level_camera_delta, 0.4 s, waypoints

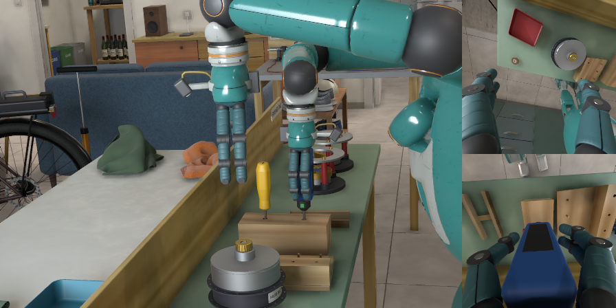R 121 494 1515, -1 100 -1, -25 -1 -97, 63, tips 0 -41 146, 12 40 147, -12 40 146. L -13 307 1098, 1 100 0, 7 0 100, 126, tips 0 75 145, 12 -74 147, -12 -74 147. Base. Camera 637, -2 26 96, 100 7 0

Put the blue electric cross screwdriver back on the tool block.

R501443500500500500505t500496500i500504500m500504500 L500500500
